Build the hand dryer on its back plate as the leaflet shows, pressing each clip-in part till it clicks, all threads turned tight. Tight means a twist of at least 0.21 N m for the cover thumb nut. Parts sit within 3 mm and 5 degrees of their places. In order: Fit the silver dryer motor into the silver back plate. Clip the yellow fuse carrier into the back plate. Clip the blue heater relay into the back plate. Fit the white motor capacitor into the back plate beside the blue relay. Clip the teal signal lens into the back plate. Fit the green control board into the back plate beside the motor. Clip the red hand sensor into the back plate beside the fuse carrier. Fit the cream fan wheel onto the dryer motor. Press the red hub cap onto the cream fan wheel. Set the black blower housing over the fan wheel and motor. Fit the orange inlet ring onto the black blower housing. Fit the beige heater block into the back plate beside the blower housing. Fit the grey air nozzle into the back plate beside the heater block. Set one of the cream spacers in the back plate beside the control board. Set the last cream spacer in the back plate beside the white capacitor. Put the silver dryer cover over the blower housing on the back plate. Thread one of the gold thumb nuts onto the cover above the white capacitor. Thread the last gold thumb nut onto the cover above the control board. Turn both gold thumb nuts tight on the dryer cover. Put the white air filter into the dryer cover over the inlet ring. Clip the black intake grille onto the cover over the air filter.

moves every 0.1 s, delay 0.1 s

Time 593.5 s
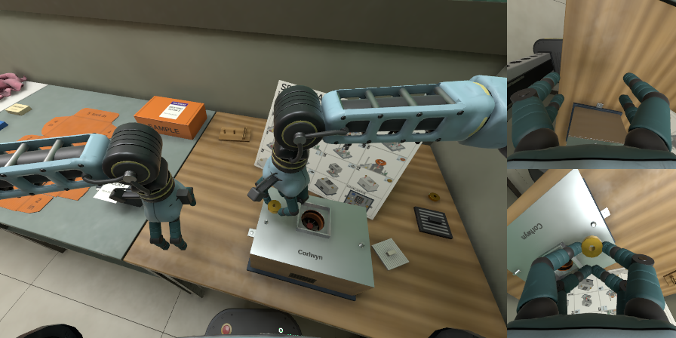C551 R510596308500600500430500571022t518481630i519520630m481506626r481494626e585534295 L453605300500600500501500600087t519552632i519448631m481449631r481552631e380549278

hold
R499506498
R498513498
R498518498500499500500
R498517498
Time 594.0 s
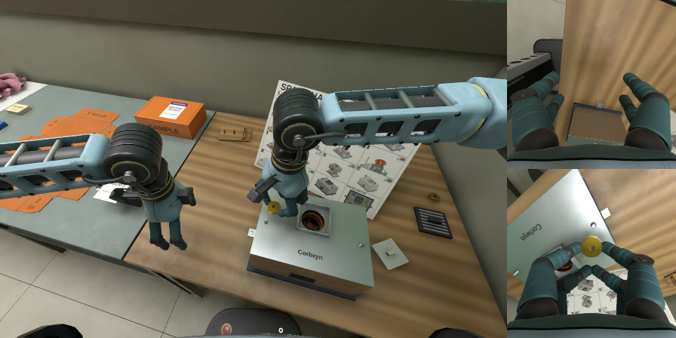C551 R509599308500600500430500571022t518481631i519520630m481506626r481494626e584536296 L453605300500600500501500600087t519552632i519448631m481449631r481552631e380549278

R499512499
R500506499
hold
hold
hold
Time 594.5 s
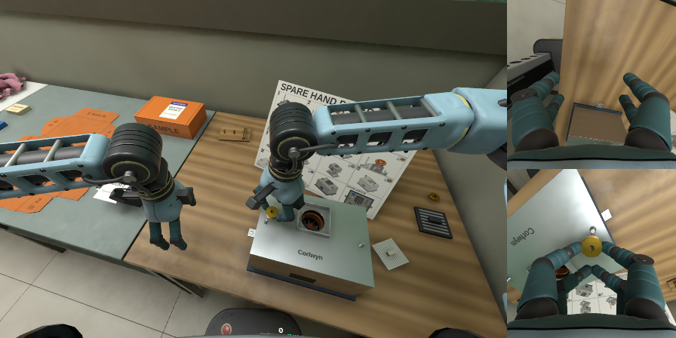C551 R509603308500600500429500570022t518481631i519520630m481506626r481494626e584537296 L453605300500600500501500600087t519552632i519448631m481449631r481552631e380549278

R500500498
R498501497
R496502495
R495502494500500501500
R495502494
R495502494
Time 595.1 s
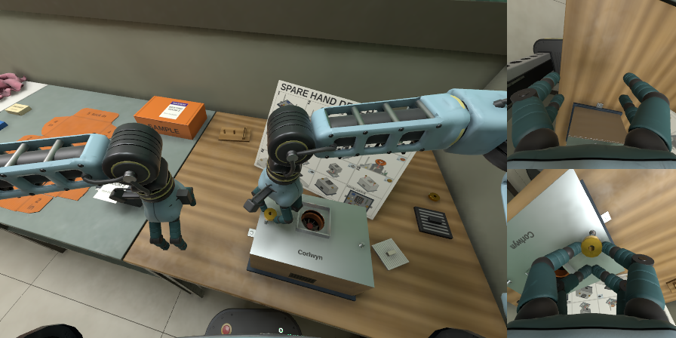C551 R507604307499600500429499570022t518481631i519520630m481506626r481494626e583538297 L453605300500600500501500600087t519552632i519448631m481449631r481552631e380549278

R495502494501500501500
R496502495
R497503496
R499504498500500501500
R500505499
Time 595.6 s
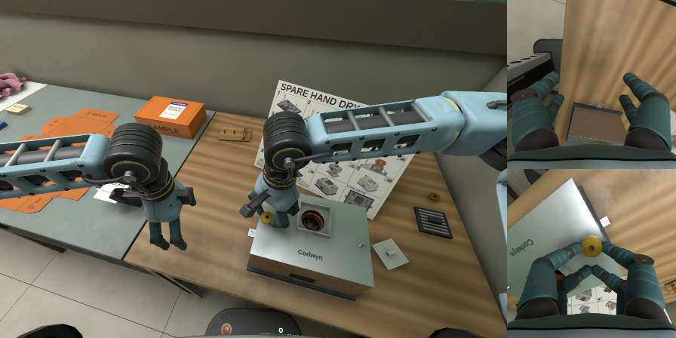C551 R506605306499600501429498570022t518481631i519520630m481506626r481494626e582538298 L453605300500600500501500600087t519552632i519448631m481449631r481552631e380549278

R501506499
R501507499
R501507499
R500505499
hold
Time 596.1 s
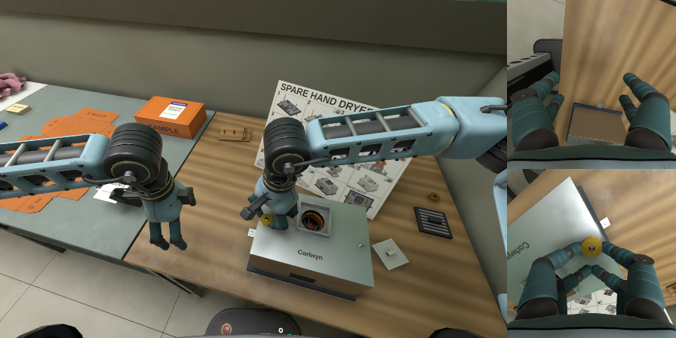C551 R506607306498600501429498570022t518481631i519520630m481506626r481494626e582539298 L453605300500600500501500600087t519552632i519448631m481449631r481552631e380549278

hold
R502502497500516500500
R504502494500533500500t500521491i500467483m500482490r500517490
R505502491500552500500t500532481i500454466m500469475r500531475e502495498
R504501489500565500500t500535478i500451460m500466469r500534469e500492498
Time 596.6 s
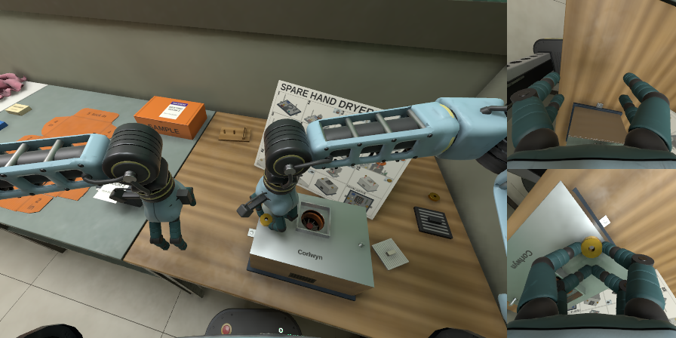C551 R506607305498600501450498587021t518482630i519519630m481505626r481495626e583539298 L453605300500600500501500600087t519552632i519448631m481449631r481552631e380549278

R502501487500572500500t501535479i500450460m500466470
R500501487500575499500t501535478i500449457m500465468r500535468
R498501487500576499500t501536477i500449455m500464466r500536466
R495501488500577499500
R493501489500577500500t500536478i500449456m500465467r500535467
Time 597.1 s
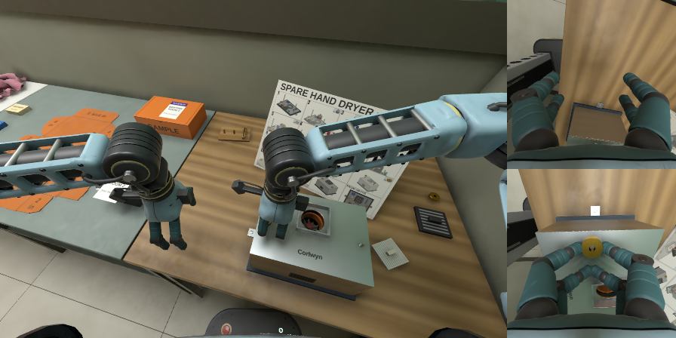C550 R506607300500600502546498589020t519483630i519519630m481504626r481495626e581536298 L453605300500600500501500600087t519552632i519448631m481449631r481552631e380549278

R491501491500577500500e486493504
R490501493500577500500
R489501495500577500500
R488501498500577500500t499535479i500449457m500465469r500535468
R488501500500576500500
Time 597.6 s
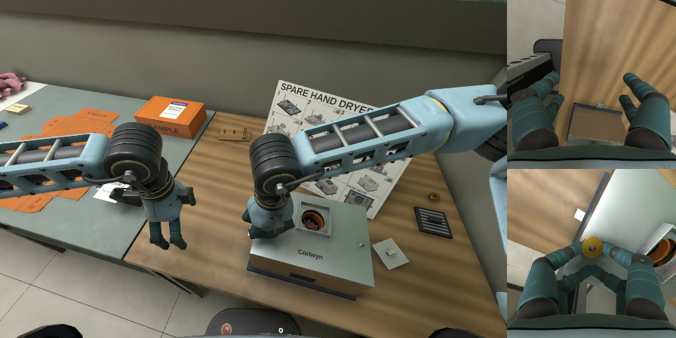C550 R502607298502600501600498505020t519483630i519519630m481504626r481495626e575534299 L453605300500600500501500600087t519552632i519448631m481449631r481552631e381549278

R489501503500576500500e486495503
R490501505500576500500e488494502
R492501507500577500500e490493501
R493501508500577501500t501534479i500450458m500466469r500534469
R496501510500577501500
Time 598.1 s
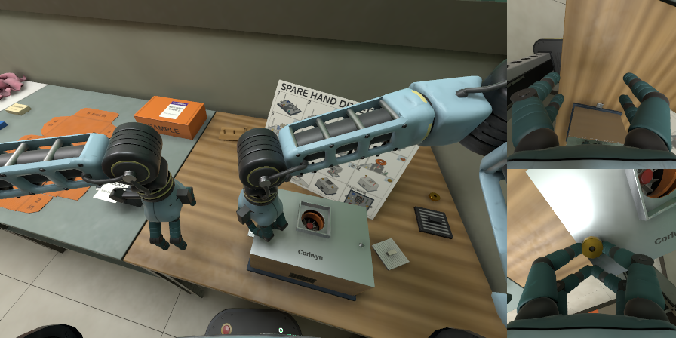C551 R498608300502600499555498416020t518483630i519519630m481504626r481495626e571532300 L453605300500600500501500600087t519552632i519448631m481449631r481552631e381549278

R498501510500577501500
R501501511500577500500
R503501510500577500500
R505501510500577500500t500535479i500449457m500465468r500535468e503490496
R508501508501577500500
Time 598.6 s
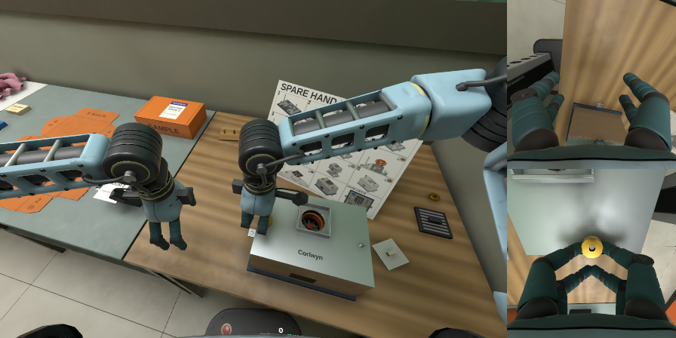C551 R498608305500600497455498411020t518483630i519519630m481504626r481495626e571529299 L453605300500600500501500600087t519552632i519448631m481449631r481552631e380549278

R509501507501576500500
R510501505501573500500
R508501503500553500500
R505501501500531500500i500450458m500466469r500534469
hold
